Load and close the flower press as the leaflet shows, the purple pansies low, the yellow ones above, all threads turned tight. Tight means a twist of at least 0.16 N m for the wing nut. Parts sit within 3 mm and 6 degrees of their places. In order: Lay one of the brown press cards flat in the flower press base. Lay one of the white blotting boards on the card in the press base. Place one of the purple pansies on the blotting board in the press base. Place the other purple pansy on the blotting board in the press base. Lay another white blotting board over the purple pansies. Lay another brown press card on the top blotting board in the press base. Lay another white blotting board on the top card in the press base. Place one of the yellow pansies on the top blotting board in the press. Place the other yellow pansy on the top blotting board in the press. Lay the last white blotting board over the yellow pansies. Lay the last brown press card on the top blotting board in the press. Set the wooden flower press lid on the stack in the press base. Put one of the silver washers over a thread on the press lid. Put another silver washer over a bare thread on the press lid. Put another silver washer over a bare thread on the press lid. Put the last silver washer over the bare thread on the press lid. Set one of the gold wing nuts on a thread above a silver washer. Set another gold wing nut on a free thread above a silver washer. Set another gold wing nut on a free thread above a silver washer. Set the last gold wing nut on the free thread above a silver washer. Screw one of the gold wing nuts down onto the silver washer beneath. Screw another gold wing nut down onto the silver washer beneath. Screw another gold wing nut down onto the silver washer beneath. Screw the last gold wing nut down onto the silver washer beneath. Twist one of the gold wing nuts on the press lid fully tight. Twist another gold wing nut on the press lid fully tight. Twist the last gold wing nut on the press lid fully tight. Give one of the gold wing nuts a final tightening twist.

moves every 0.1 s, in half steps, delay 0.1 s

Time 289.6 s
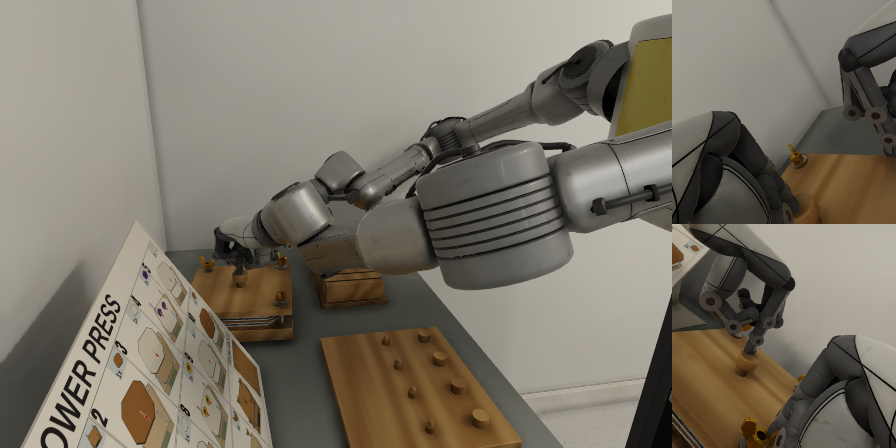C519 R472592460473594478414467461000t522547587i518553635m507547580r489543572e577541532 L458588433478594526578534447000t523452587i518447635m506453581r489456572e533528332

R525502514 L496520496i498489502
R526500502e517494513
R526500492i500499500
R523500478i500497499 Li498489502
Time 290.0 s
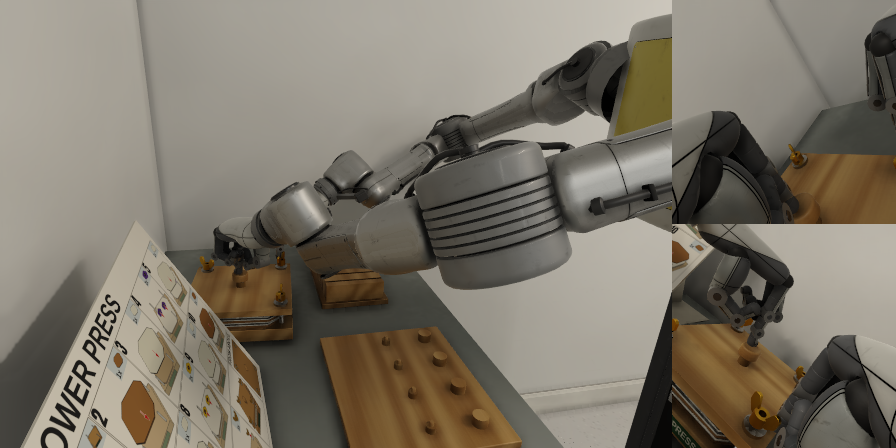C519 R477592461473594478414467461000t522547587i517560637m507547580r489543572e581541535 L458588433478594526578533447000t523452587i518446635m506453581r489456572e532528332

R516500469i500496499
R507500459i500495499
R499502456i500496499 Li498488502
R487500463i500498499
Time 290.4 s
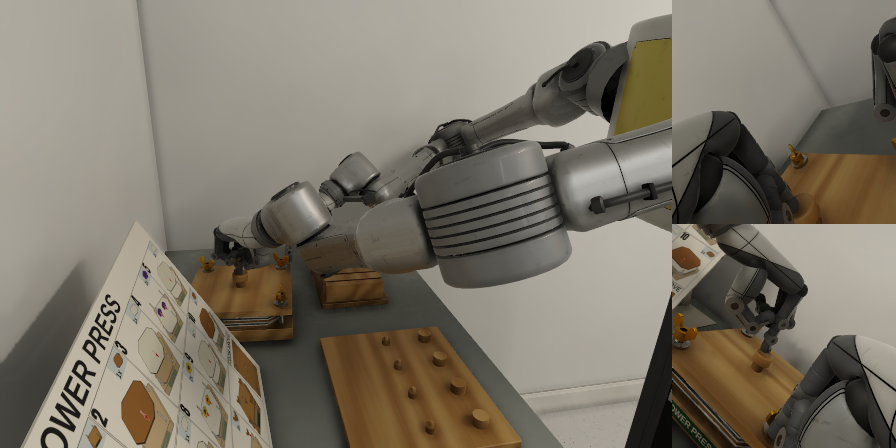C519 R479592455473594478414467462000t522547587i519550634m507547580r489543572e581544532 L458588433478594526578533447000t523452587i518446635m506453581r489456572e532528332

R480500471 L498520498
R475500484i500501500
R473500494i500501500
R472500506i499502501
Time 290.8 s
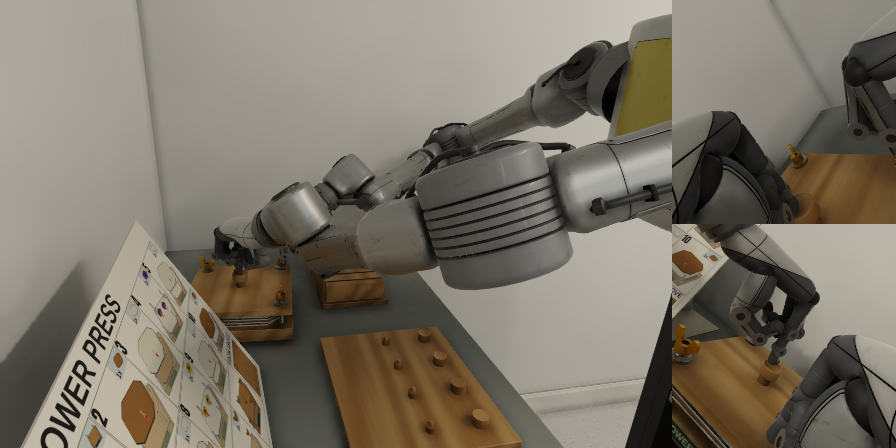C519 R474592451474594478414467461000t522546587i520546633m507547580r489543572e576545529 L458588433478594526578534447000t523452587i518446635m506453581r489456572e533528332

R475500518i499503501
R484502527i499503501
R492500533i499504501
R500500534i499504501
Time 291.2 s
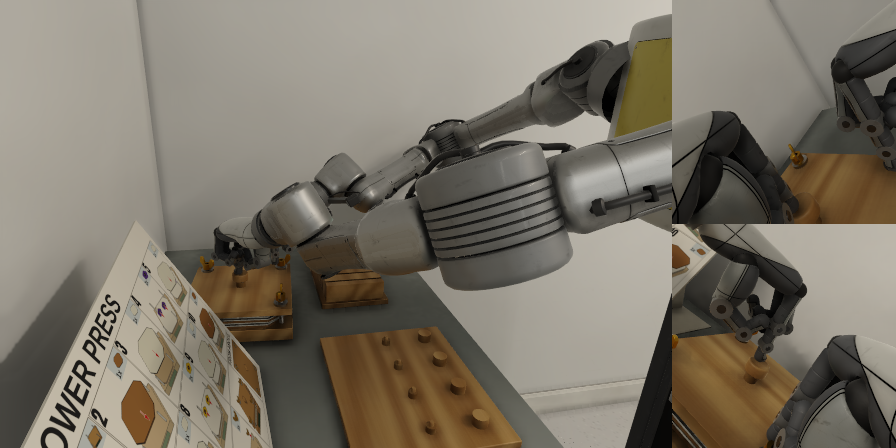C519 R471592456474594478414467461000t522547587i519549634m507547580r489543572e575543530 L458588433478594526578534447000t523452587i518446635m506453581r489456572e533528332

R508502531i499505501
R509502519i499505502
Ri499506502
R502500500i499504501
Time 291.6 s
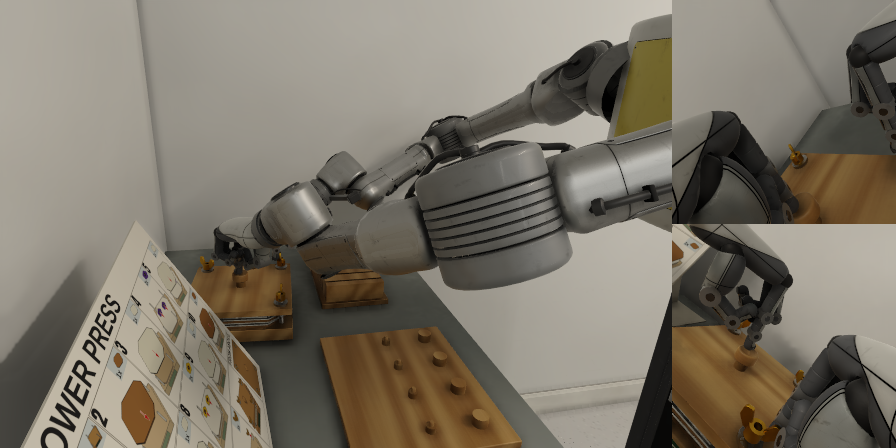C519 R472592460473594478414467461000t522547587i518554635m507547580r489543572e577541532 L458588433477594526578534447000t523452587i518446635m506453581r489456572e532528332

Ri499500500
R502500500i500497499
R508500505i501496499
R519500511i500498499
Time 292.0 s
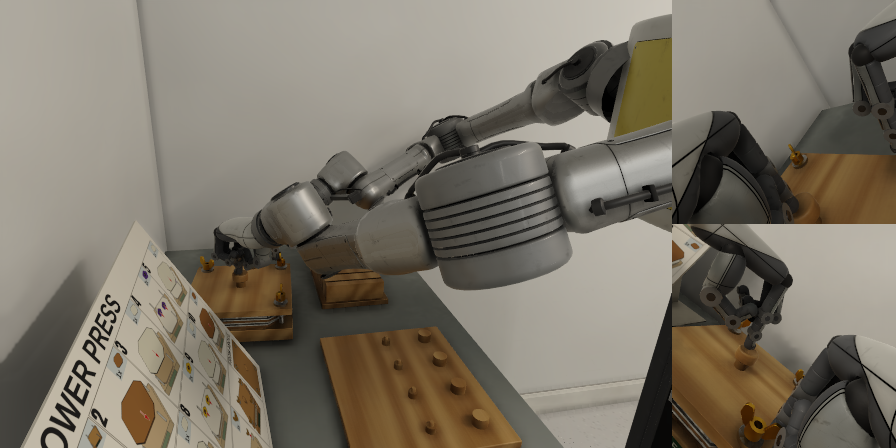C519 R473592460473594478414467461000t522547587i518555636m507547580r489543572e578541533 L458588433478594526578534447000t523452587i518446635m506453581r489456572e532528332

R525502506
R526502498i501496499
R523502484
R516500473
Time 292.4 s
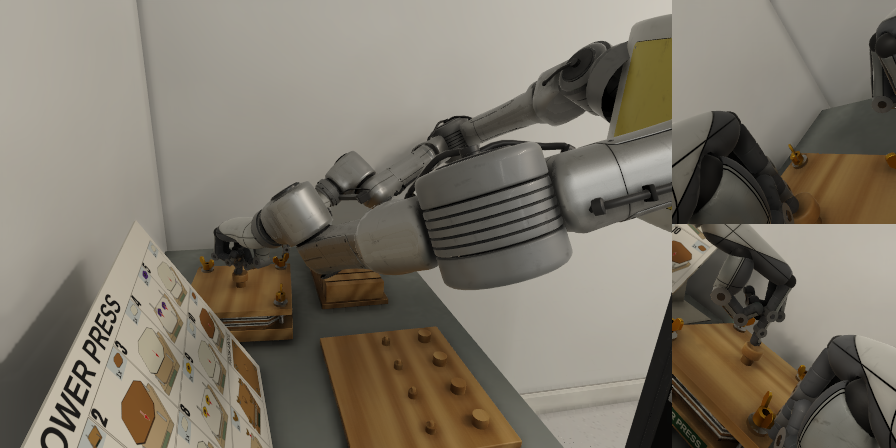C519 R478592460473594478414467461000t522547587i519552635m507547580r489543572e582542534 L458588433478594526578533447000t523452587i518446635m506453581r489456572e532528332

R510500465
R501500464
R491500463
R482500467
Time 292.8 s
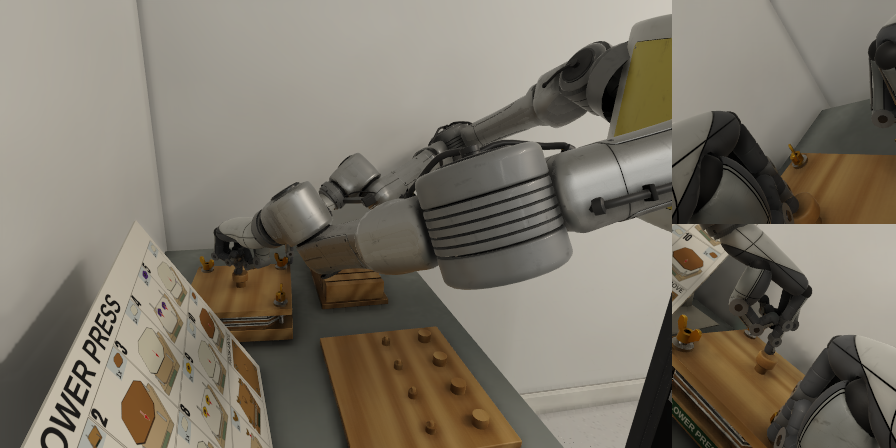C519 R478592454473594478414467461000t522547587i519549634m507547580r489543572e580546531 L458588433477594526578533447000t523452587i518446635m506453581r489456572e532528332

R476500480i499503501
R473500490
R472500502i499505502
R473500514i499505502
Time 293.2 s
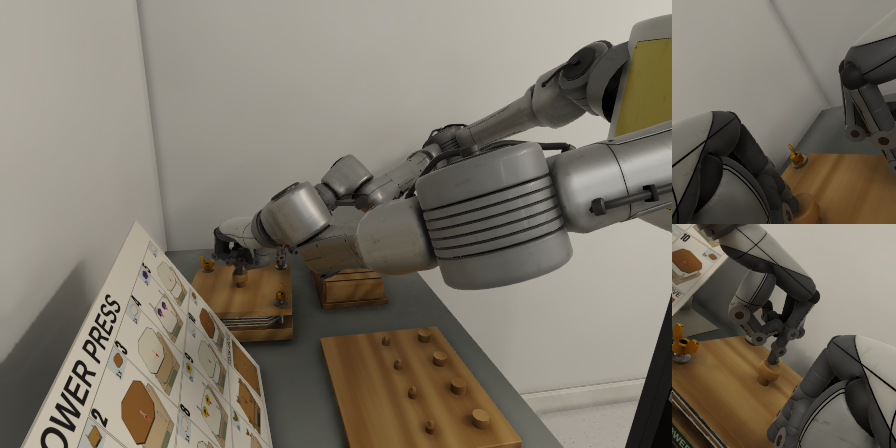C519 R473592451474594478414467461000t522547587i519549634m507547580r489543572e576546528 L458588433478594526578534447000t523452587i518446635m506453581r489456572e533528332

R482500523
R488500531i499504501
R498500534
R506500534i499501500
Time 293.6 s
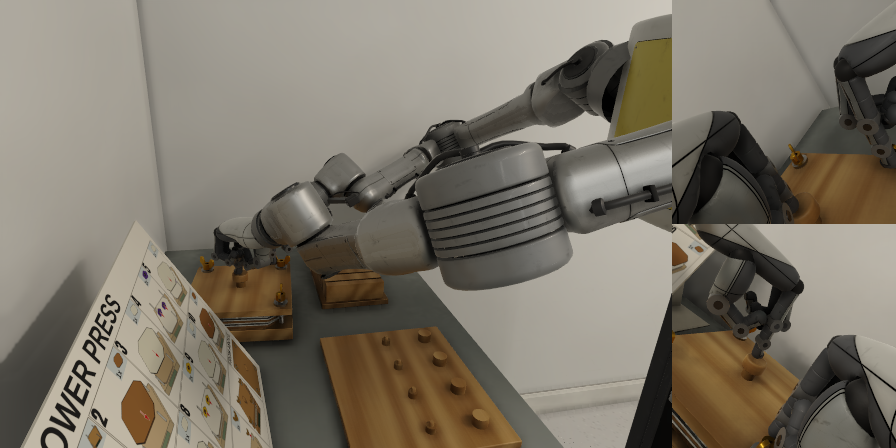C519 R471592457474594478414467461000t522547587i518554635m507547580r489543572e576543530 L458588433478594526578534447000t523452587i518446635m506453581r489456572e533528332

R516502527i499501500
R522502521
R525500510
R526500498i500497499
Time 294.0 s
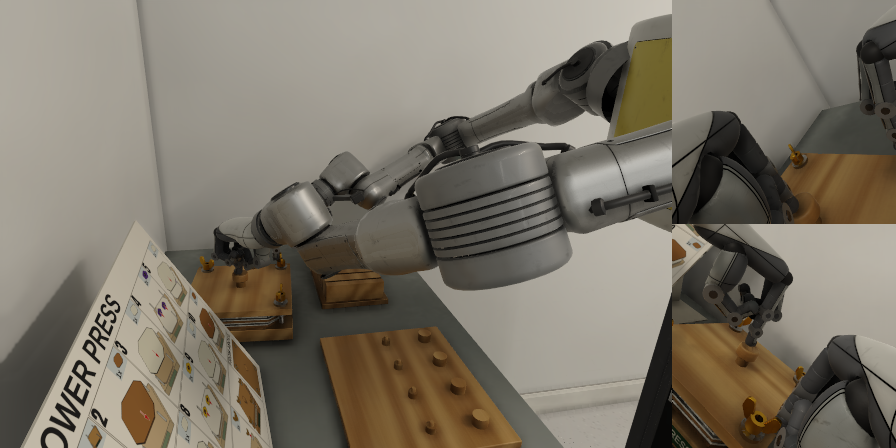C519 R475592462473594478414466461000t522547587i517559636m507547580r489543572e580542534 L458588433478594526578534447000t523452587i518446635m506453581r489456572e532528332

R525500486i500495499
R520500476i501494499e504508498
R512502467e493510490
R505502458i501495498 Li498488502
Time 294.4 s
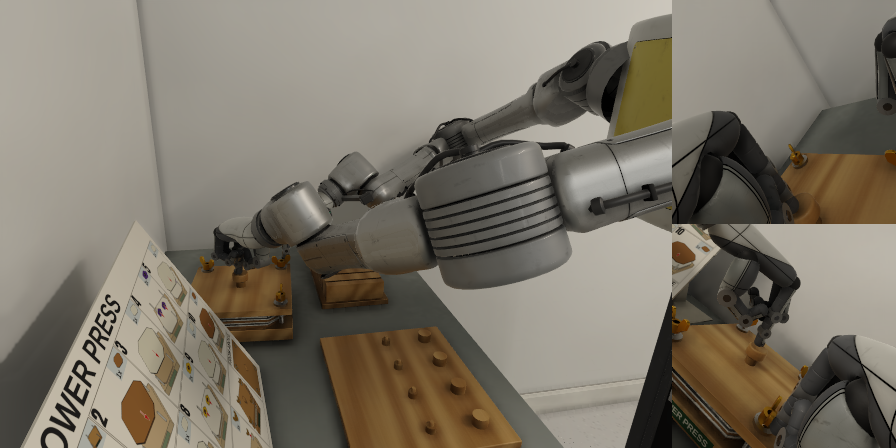C519 R479592458473594478414467462000t522547587i518553635m507547580r489543572e582543534 L458588433477594526578533447000t523452587i518446635m506453581r489456572e532528332

R495500460i500496499
R485500465
R478500475
R473500486i499503501
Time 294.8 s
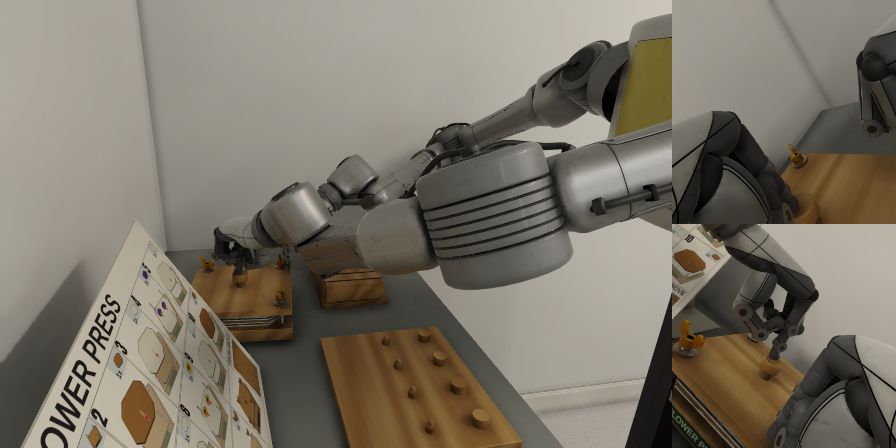C519 R477593452474594478414467461000t522547587i519547633m507547580r489543572e578546530 L458588433478594526578534447000t523452587i518446635m506453581r489456572e533528332

R472500500i499504501
R474500508i499506502
R483500513i499507502
R489500513i499506502
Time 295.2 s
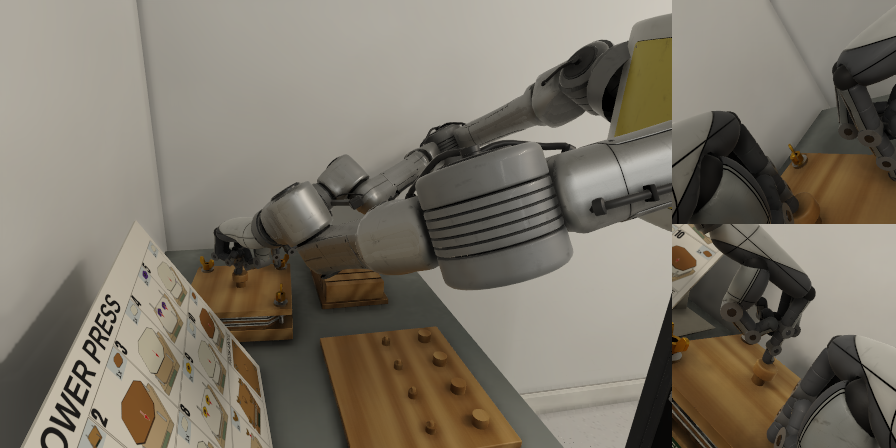C519 R472592453474594478414467461000t522547587i519549633m507547580r489543572e575545529 L458588433478594526578534447000t523452587i518446635m506453581r489456572e533528332

R495500508i499507502 Li498489502
Ri499503501
Ri499506502
Ri500497499
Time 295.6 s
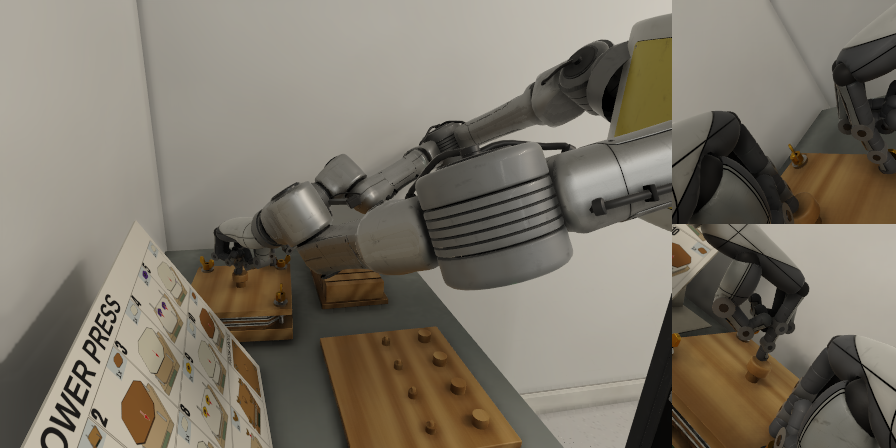C519 R471592454474594478414467461000t522547587i518554635m507547580r489543572e575544529 L458588433478594526578534447000t523452587i518446635m506453581r489456572e533528332

Ri501495499
R498502504i501494498
R499502508i501494497
R501500510i501494497
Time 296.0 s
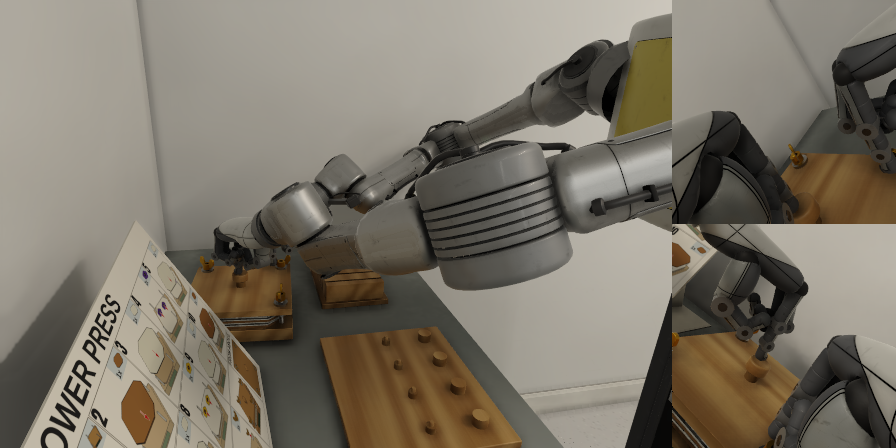C519 R471593455473594478414467461000t522547587i519551634m507547580r489543572e575544529 L458588433478594526578534447000t523452587i518446635m506453581r489456572e533528332

R501500510i500498499
R501500510i501494498
R501500510i500497499
R501500510i501495498
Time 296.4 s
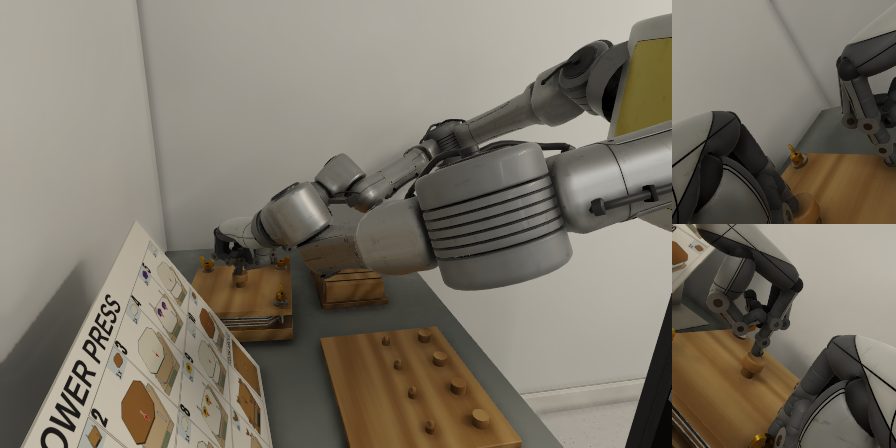C519 R471592456473594478414466461000t522547587i519551634m507547580r489543572e576543530 L458588433478594526578534447000t523452587i518446635m506453581r489456572e533528332

R501502510i501494497
R501502512i501493497
R500500498
hold
